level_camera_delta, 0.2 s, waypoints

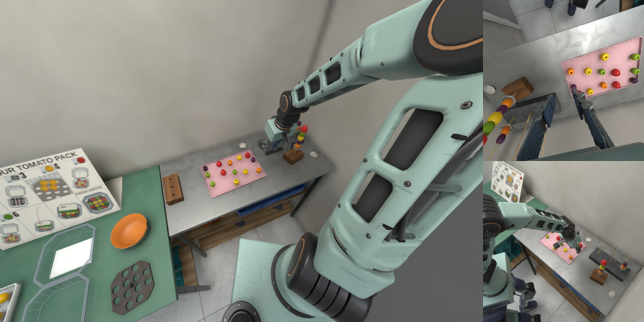R 127 534 483, -9 97 24, -93 0 -37, 41. Camera 716, 0 79 61, 100 0 0

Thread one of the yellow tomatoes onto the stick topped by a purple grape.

R454530491500500500500
